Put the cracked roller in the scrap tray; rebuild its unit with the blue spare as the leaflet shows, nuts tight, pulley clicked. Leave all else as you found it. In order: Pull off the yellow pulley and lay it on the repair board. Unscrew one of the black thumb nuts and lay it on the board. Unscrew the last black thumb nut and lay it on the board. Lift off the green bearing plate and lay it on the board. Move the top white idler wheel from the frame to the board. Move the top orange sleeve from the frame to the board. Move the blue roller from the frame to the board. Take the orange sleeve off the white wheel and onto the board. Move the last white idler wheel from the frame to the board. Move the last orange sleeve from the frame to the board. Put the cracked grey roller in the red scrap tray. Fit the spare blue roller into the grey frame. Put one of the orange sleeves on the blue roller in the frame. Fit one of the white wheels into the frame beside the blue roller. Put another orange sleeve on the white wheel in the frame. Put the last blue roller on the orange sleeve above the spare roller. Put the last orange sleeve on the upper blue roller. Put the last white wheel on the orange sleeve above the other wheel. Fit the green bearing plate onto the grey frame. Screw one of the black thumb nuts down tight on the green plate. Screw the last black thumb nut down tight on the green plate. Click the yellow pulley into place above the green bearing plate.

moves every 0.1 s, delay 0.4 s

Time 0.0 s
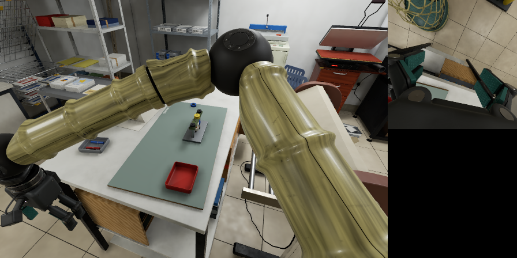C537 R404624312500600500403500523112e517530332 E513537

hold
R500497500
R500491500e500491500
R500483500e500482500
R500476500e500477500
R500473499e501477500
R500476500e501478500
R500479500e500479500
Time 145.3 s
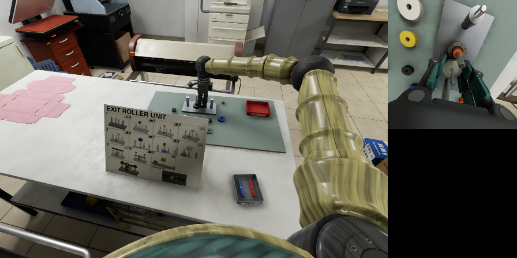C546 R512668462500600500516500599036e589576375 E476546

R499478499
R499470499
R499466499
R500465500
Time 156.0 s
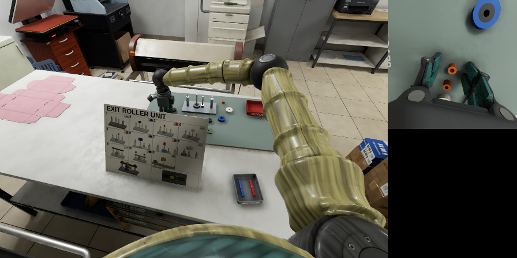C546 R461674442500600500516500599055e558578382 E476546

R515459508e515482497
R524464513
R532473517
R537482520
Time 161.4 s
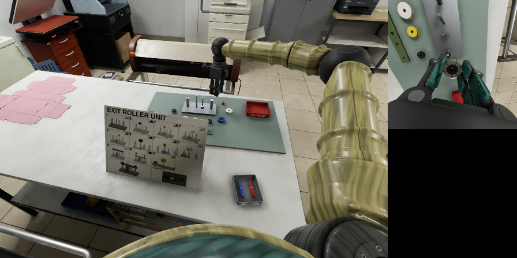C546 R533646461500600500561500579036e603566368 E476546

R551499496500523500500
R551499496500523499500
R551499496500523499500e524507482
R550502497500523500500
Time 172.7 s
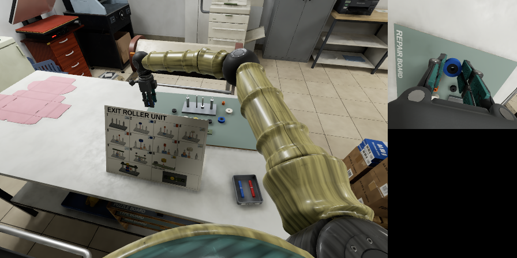C546 R441655452500600500516500599036e535573382 E476546

R549496509500500499500e538499497
R549498509
R549499509
R550500509
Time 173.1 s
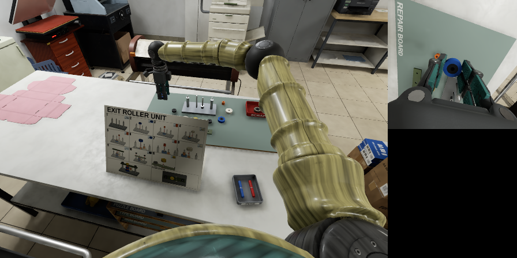C546 R461647455500600500516500599036e552567382 E476546

R549500509
R546500509
R537501507
R524505504
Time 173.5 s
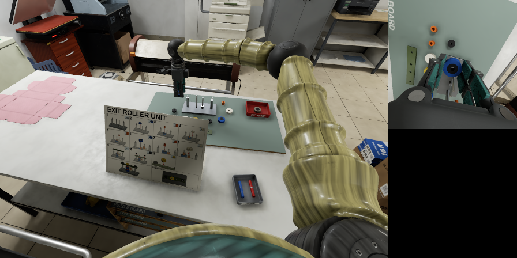C546 R483647459500600500516500599036e568567380 E476546

R511507502
R504505501
R500503500
hold
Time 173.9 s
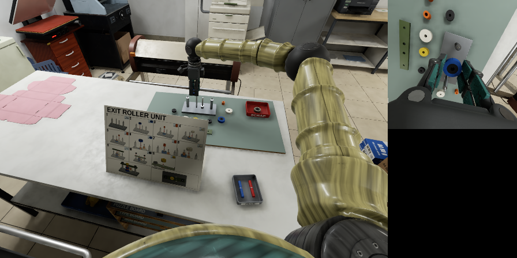C546 R501647463500600500516500599036e581567377 E476546

hold
R500500499
hold
hold
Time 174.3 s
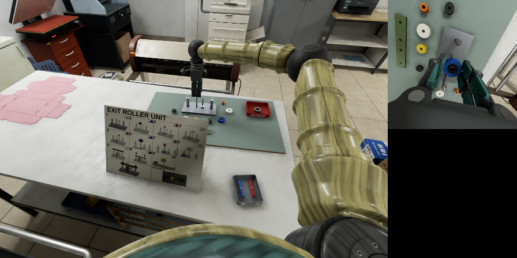C546 R503650463500600500516500599036e583568377 E476546

R499499499
hold
hold
R498499499
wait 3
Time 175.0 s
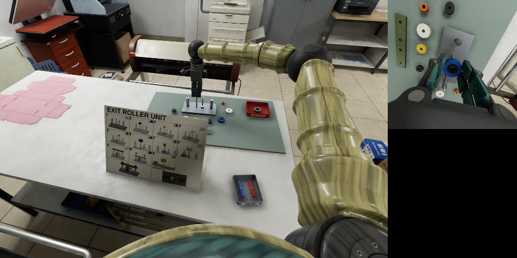C546 R503650463500600500516500599036e583568377 E476546

R501501500
R502502500
R501503499
R500504499
R499505499
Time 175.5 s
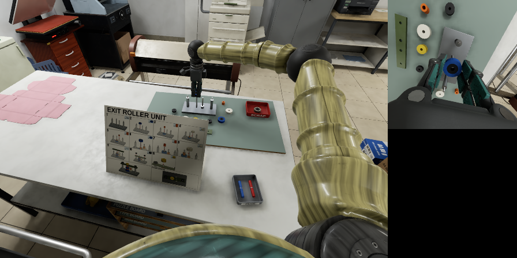C546 R503650463500600500516500599036e583568377 E476546

R499505499
R500503500
R500501500
hold
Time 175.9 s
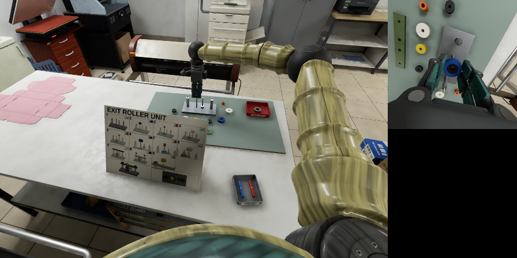C546 R503651463500600500516500599036e583569377 E476546

hold
hold
hold
hold
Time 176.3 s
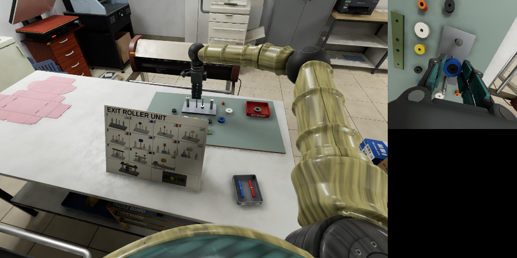C546 R503653463500600500516500599036e583569377 E476546

R500499500
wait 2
R500509500
R500520500
R500531500
R500534500
R500529500
R500521499
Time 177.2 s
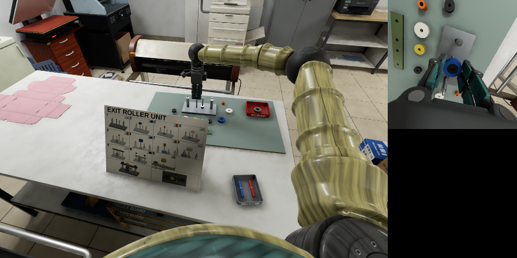C546 R503654463500600500516500599036e583570377 E476546

R500514500
R500509500
R500505500
hold
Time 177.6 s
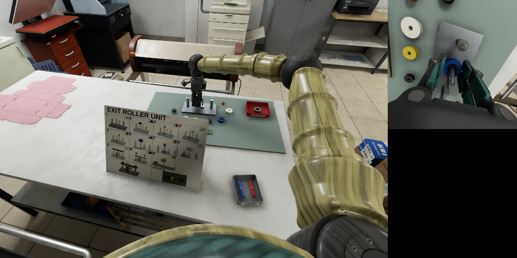C546 R503668463500600500516500599036e581576378 E476546

hold
hold
R500500500500500500515
hold
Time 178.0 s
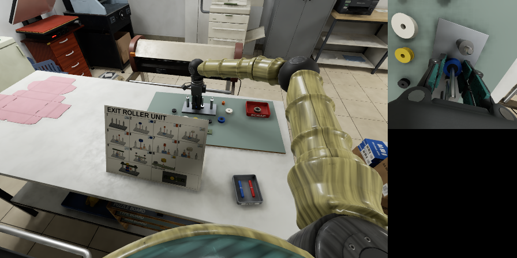C546 R503672463500600500516500599036e580578378 E476546

hold
hold
R499493499
R499485499e504497499
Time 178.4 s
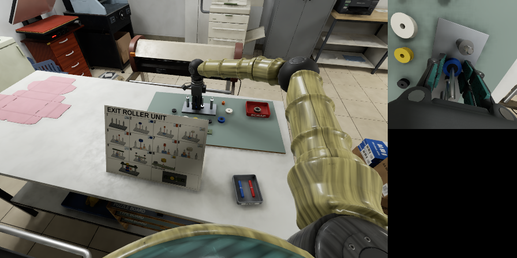C546 R504672463500600500516500599048e580578378 E476546

R499475499
R499467499
R500461499
R500460499
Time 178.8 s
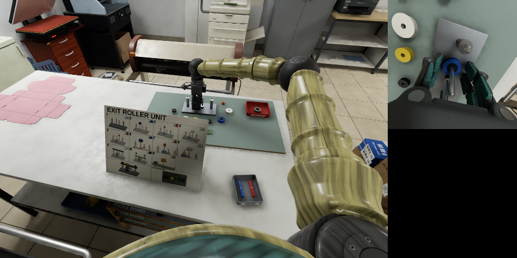C546 R504671463500600500516500599051e580578378 E476546

R492467495
R478479489
R465490483
R459497479
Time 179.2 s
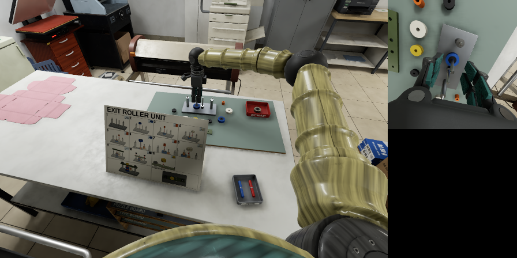C546 R504656463500600500516500599051e583572377 E476546

R457499477
R457499477
R457499477e478501505
R457500477
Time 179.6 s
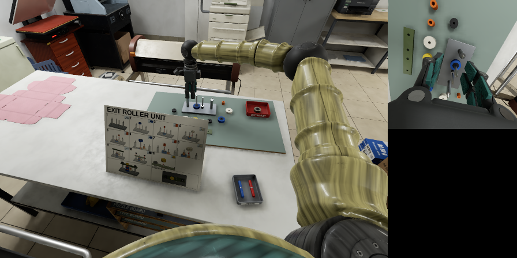C546 R493648458500600500516500599051e580567377 E476546

R459507478
R464517481
R476527487
R489534494
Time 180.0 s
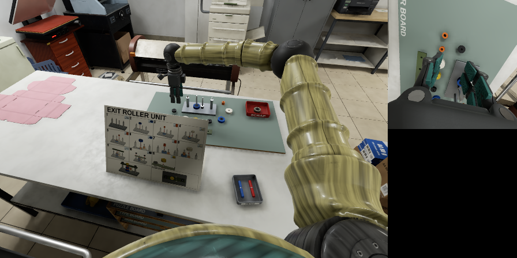C546 R474648448500600500516500599051e571566380 E476546

R499531499
R501523499
R500512499
R499506499
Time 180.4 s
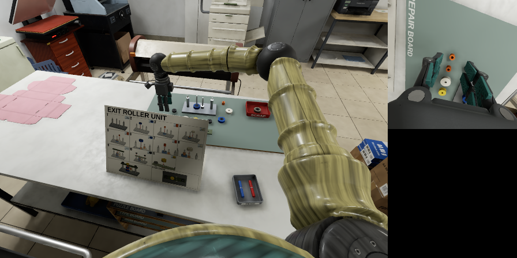C546 R461657442501600500516500599051e561569382 E476546

hold
hold
hold
hold
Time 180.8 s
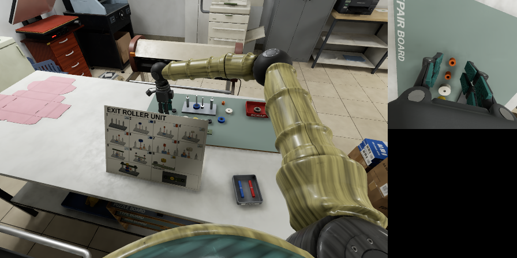C546 R461666441500600500516500599051e559574382 E476546

R500507499
R500515499
R500518499
R499515500
